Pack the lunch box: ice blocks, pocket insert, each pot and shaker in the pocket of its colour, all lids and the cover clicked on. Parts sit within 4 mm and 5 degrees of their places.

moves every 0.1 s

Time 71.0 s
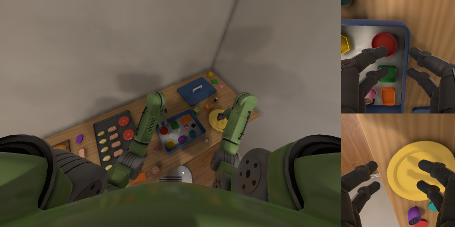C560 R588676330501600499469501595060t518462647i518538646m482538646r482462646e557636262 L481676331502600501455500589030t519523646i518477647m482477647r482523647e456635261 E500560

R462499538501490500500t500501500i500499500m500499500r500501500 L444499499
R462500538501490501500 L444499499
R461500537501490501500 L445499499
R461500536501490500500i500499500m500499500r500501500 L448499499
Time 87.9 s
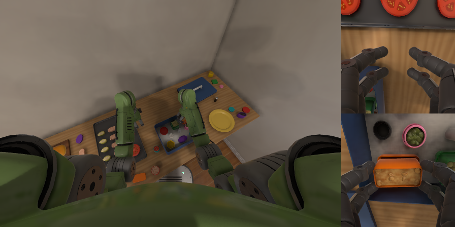C560 R528685345511599504411511455065t519459646i518540647m482540647r482459646e542635269 L446675331501600500455500589030t519523646i518477647m482477647r482523647e449632256 E500560

R500505499t500502500i500497500m500497500r500503500
R500501499t500499500i500501500m500501500r500499500
Rt500499500i500501500m500501500r500499500
Rt500498500i500502500m500502500r500498500
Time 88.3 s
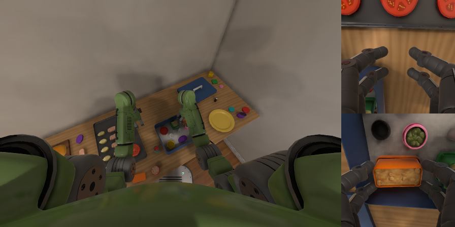C560 R528687345511599504411511455069t519457646i518542647m482542647r482457646e542636269 L446675331501600500455500589030t519523646i518477647m482477647r482523647e449632256 E500560

Rt500498500i500502500m500502500r500498500
Rt500495500i500505500m500505500r500495500
Rt500496500i500504500r500496500
Rt500498500r500498500
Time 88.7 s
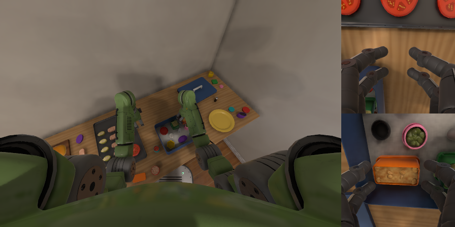C560 R528687345511599504411511455078t519453646i518546647m482546647r482453647e542636269 L446675331501600500455500589030t519523646i518477647m482477647r482523647e450632256 E500560

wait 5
R501500499
hold
hold
hold
R501489499
R505479499t500501500m500499500
